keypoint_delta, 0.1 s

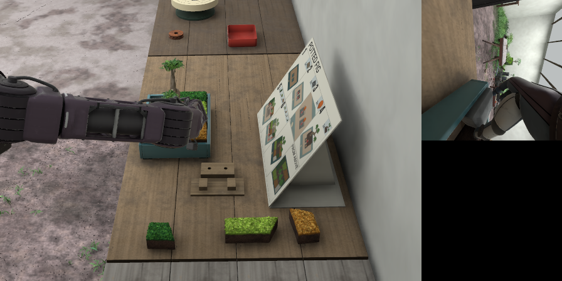R -177 882 1236, -12 68 72, -99 0 -16, 46, tips 12 0 105, 14 79 106, 6 38 53, -9 36 47, -18 35 43. Base. Camera 957, -1 59 80, 100 2 0

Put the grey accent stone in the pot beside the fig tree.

R500487500496499500505499501t500499500i500500500m500499502r500500501l500500501 B500500500
